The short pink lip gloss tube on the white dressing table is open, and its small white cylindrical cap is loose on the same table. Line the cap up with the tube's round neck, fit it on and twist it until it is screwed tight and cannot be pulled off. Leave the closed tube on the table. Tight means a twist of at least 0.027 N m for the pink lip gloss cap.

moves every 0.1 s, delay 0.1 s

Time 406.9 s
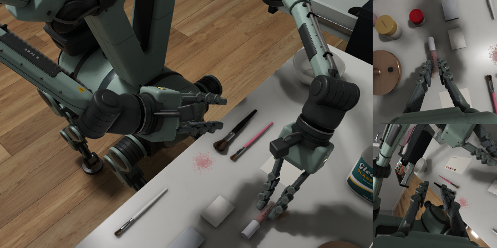C550 R512638373573551546486577437034e400567378 L539668340468588465426500568016e549614446

L500503499
L500501500
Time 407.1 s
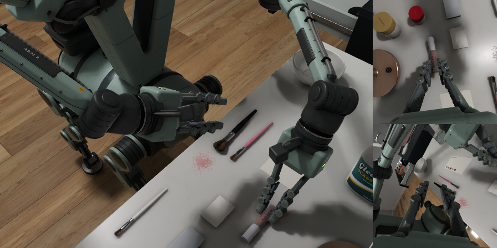C550 R512638373573551546486577437034e400567378 L539670340468588465426500567016e548615446

hold
hold
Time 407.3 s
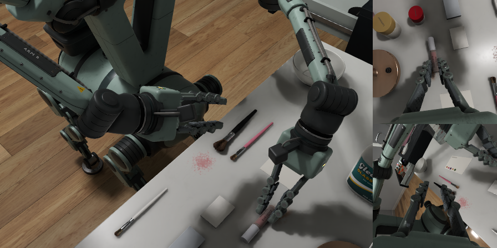C550 R512638373573551546487577437034e400567378 L539670340468588465426500567016e548615446

L500501500500500500518
hold
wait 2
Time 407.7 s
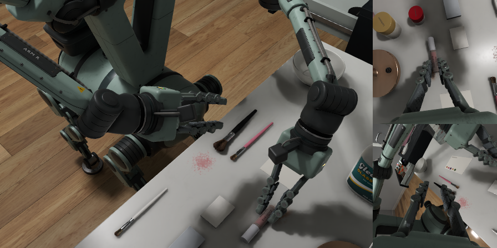C550 R512638373573551547487577437034e400567378 L539670340468588465426500567016e548615446

hold
hold
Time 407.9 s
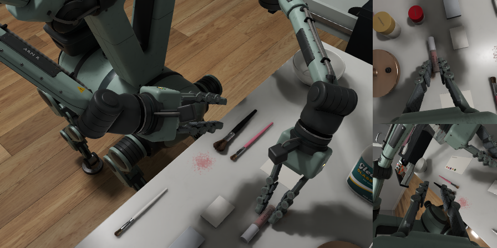C550 R512638373573551547487577438034e400567378 L539670340468588465426500567023e548615446

hold
hold
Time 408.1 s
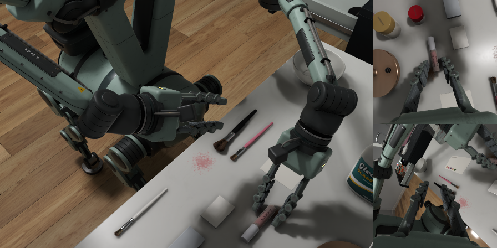C550 R512638373573551547487577438034e400567378 L539670340468588465426500567034e548615446

L501497501
L502491502
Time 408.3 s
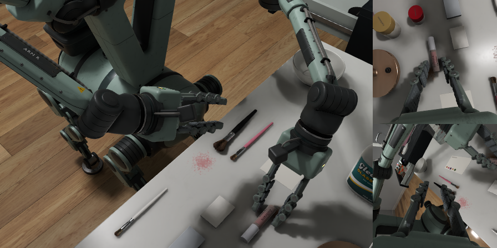C550 R512638373573551547487577438034e400567378 L539670340468588465426500567034e548615446

L503482503
L504472505e501483502
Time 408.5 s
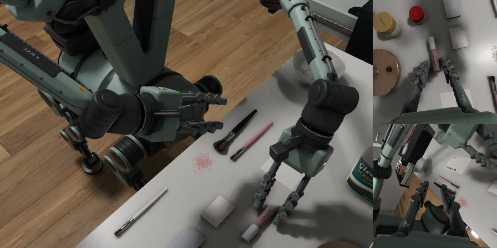C550 R512638373573551547487577438034e400567378 L540668340468588465426500567034e549614446

L506465506e501479503
L506463507e501480504
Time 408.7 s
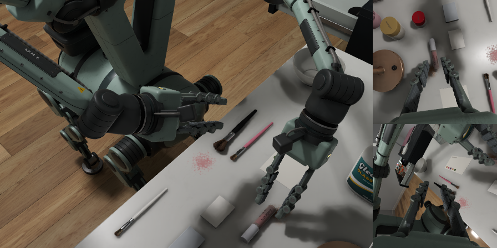C550 R512638373573551547487577438034e400567378 L541660341469588465426500567034e550608448

L505469506e500484503
L503480504e499490501
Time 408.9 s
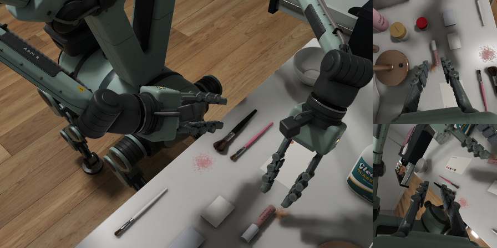C550 R512638373573551546487577437034e400568378 L542652343469588465426501567034e550604449

L502489502
hold
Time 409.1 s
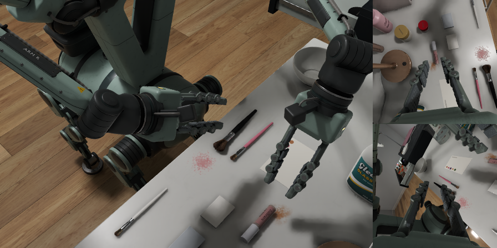C550 R512638373573551547487577438034e400567378 L543649344468588465426500567034e550604449

hold
hold
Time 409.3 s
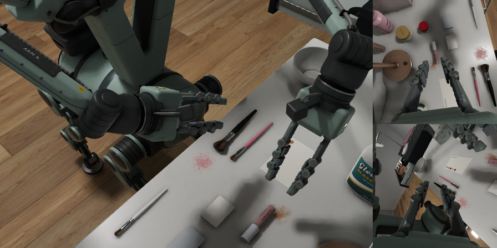C550 R512638373573551547487577437034e400567378 L543648344468588465426500567034e550603449

L500500500
hold
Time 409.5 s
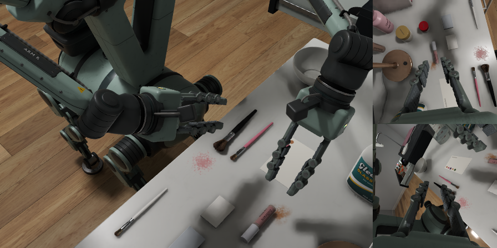C550 R512638373573551547487577438034e400567378 L543648344468588465426500567034e550603449

hold
hold
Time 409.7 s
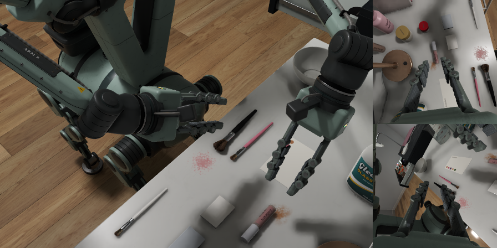C550 R512638373573551547487577438034e400567378 L543648344468588465426500567034e550603449

hold
hold
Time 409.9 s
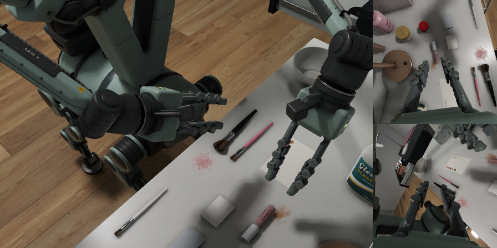C550 R512638373573551547487577438034e400567378 L543648344468588465426500567034e550603449

done
